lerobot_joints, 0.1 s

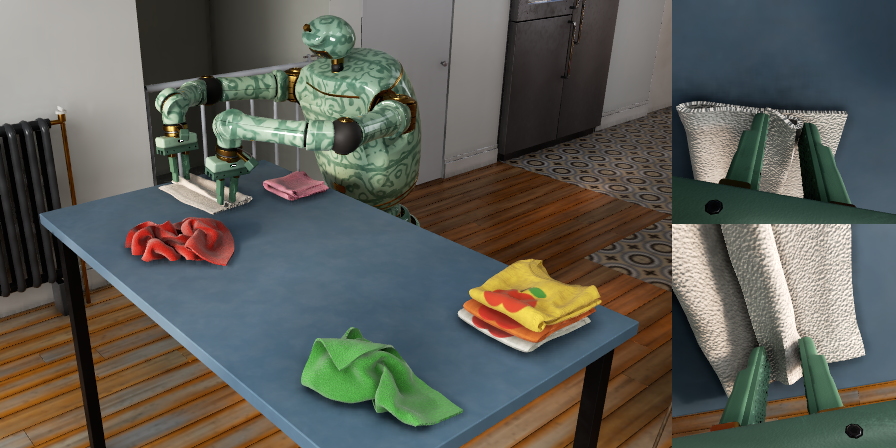R joints 113 18 -86 64 -121 108 99, 681 -100 828, 3 13 -99, 100 3 3, 25. L joints 113 25 -86 69 -120 108 98, 676 137 831, 3 -14 -99, 100 -4 4, 25. Torso joints 120. Base. Camera 1630 1733 1553, -59 -70 -40, -77 64 0
{"right_j1.pos": 113.2, "right_j2.pos": 18.0, "right_j3.pos": -85.7, "right_j4.pos": 63.5, "right_j5.pos": -120.8, "right_j6.pos": 108.1, "right_j7.pos": 99.0, "right_grip.pos": 22, "left_j1.pos": 113.3, "left_j2.pos": 24.7, "left_j3.pos": -85.6, "left_j4.pos": 68.8, "left_j5.pos": -119.7, "left_j6.pos": 107.7, "left_j7.pos": 97.7, "left_grip.pos": 23, "t1.pos": 120.1, "forward.pos": 0.0, "left.pos": 0.0, "turn_left.pos": 0.0}

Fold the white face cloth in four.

{"right_j1.pos": 113.2, "right_j2.pos": 17.9, "right_j3.pos": -85.6, "right_j4.pos": 63.3, "right_j5.pos": -121.0, "right_j6.pos": 107.6, "right_j7.pos": 99.0, "right_grip.pos": 22, "left_j1.pos": 113.1, "left_j2.pos": 24.7, "left_j3.pos": -85.4, "left_j4.pos": 68.8, "left_j5.pos": -120.0, "left_j6.pos": 107.0, "left_j7.pos": 97.9, "left_grip.pos": 23, "t1.pos": 120.1, "forward.pos": 0.0, "left.pos": 0.1, "turn_left.pos": 0.0}
